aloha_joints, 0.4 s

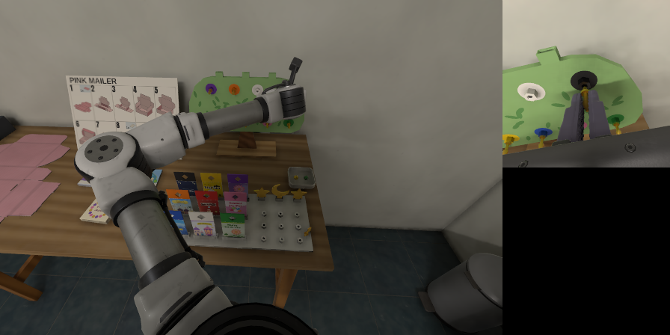R joints -46 100 85 108 143 64 103, 913 -76 1024, 93 -2 -38, -2 -100 1, 8. Torso joints 546. Base. Camera 252 2 1342, 72 2 -69, 3 -100 0
[-0.811, 1.746, 1.483, 1.890, 2.500, 1.115, 1.794, 0.07, 0.546, 0.000, 0.000, 0.000]

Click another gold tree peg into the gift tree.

[-0.790, 1.744, 1.490, 1.847, 2.497, 1.095, 1.807, 0.00, 0.546, 0.000, 0.000, 0.000]
